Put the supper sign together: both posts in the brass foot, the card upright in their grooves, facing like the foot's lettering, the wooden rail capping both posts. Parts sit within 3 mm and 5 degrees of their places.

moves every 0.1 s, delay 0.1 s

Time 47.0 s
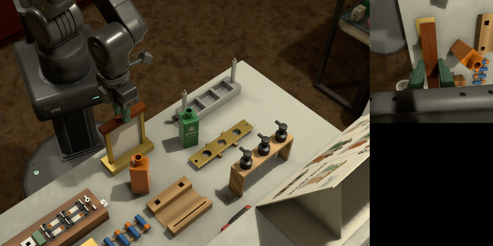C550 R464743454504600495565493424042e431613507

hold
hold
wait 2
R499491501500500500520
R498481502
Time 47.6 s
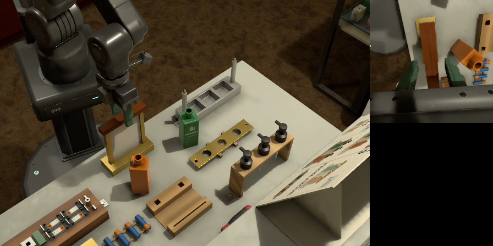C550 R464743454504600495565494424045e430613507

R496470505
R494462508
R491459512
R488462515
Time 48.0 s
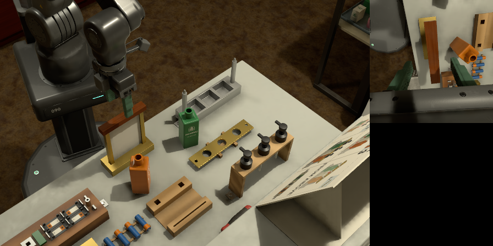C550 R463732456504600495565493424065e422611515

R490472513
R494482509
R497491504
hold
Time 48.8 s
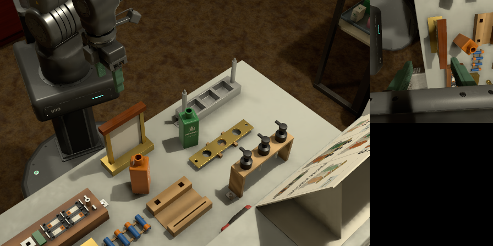C550 R459718461504600495565493424065e409611527

hold
hold
hold
hold
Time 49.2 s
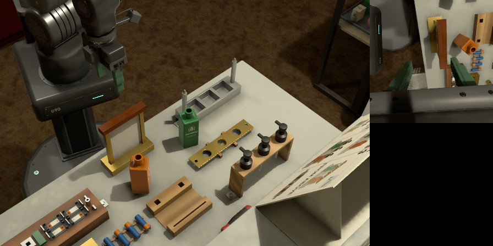C550 R459718461504600495565493424065e409611527

hold
hold
hold
hold
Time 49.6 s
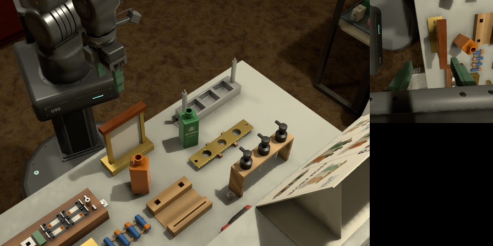C550 R459718461504600495565493424065e409611527

done
